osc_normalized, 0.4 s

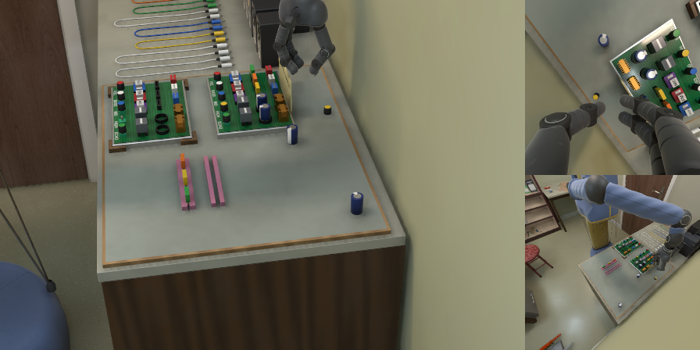R 953 39 139, 2 1 -100, -88 47 -2, 22, tips 0 -23 177, 15 21 178, -15 21 178. Base. Camera 878 -1715 1112, -1 81 -59, 100 0 -3

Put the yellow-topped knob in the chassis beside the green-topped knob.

[0.315, -0.043, -0.275, -0.002, 0.000, -0.193, 0.72, 0.000, 0.000, 0.000, 0.000, 0.000, 0.000, 0.000, 0.000, 0.000, 0.000, 0.000, 0.000]
